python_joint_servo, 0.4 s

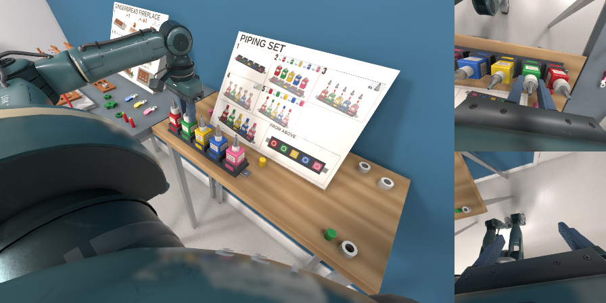R joints 119 80 -83 127 -63 114 -127, 287 -326 242, 0 0 -100, 0 -100 0, 110. L joints 42 85 -36 105 88 -97 -166, 376 466 90, 0 1 -100, 6 100 1, 28. Torso joints 367. Base. Camera 90 54 436, 52 47 -72, 67 -75 0
right.servo_j([2.069, 1.404, -1.441, 2.224, -1.100, 1.995, -2.214])
right.gripper.move(0.110)
left.servo_j([0.733, 1.492, -0.636, 1.835, 1.532, -1.684, -2.893])
left.gripper.move(0.028)
torso.move(0.367)
base.move(0.000, 0.000, 0.000)

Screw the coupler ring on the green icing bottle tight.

left.servo_j([0.731, 1.494, -0.635, 1.841, 1.531, -1.683, -2.847])
left.gripper.move(0.024)
